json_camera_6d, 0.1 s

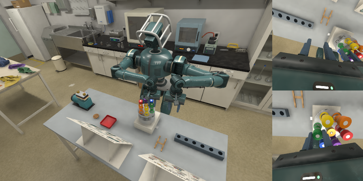R 115 104 967, 7 78 62, -97 -10 23, 29. L 234 116 830, 8 78 62, -90 -20 38, 41. Base. Camera 943, -8 -78 -63
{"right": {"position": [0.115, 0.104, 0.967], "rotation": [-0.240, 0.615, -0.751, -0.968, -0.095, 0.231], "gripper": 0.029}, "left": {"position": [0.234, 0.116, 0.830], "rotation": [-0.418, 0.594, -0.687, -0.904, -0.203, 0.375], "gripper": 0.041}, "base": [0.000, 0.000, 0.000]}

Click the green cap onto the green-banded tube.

{"right": {"position": [0.115, 0.107, 0.970], "rotation": [-0.240, 0.615, -0.751, -0.968, -0.095, 0.232], "gripper": 0.001}, "left": {"position": [0.234, 0.116, 0.830], "rotation": [-0.418, 0.594, -0.687, -0.904, -0.203, 0.376], "gripper": 0.041}, "base": [0.000, 0.000, 0.000]}
